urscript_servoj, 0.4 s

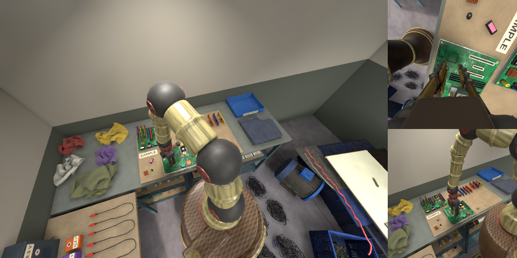R joints -2 19 47 101 0 13 -88, 462 12 81, 0 0 -100, 100 0 0, 31. Torso joints 412. Base. Camera 35 146 1044, 46 -37 -81, -63 -78 0
servoj([-0.0269, 0.3380, 0.8277, 1.7541, -0.0042, 0.2195, -1.5383])
rq_move(195)
set_torso([0.412])
set_base([0.000, 0.000, 0.0000])

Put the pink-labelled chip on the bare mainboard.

servoj([-0.1503, 0.4602, 0.7498, 1.5764, 0.0072, 0.3526, -1.8326])
set_base([0.000, 0.000, 0.0001])
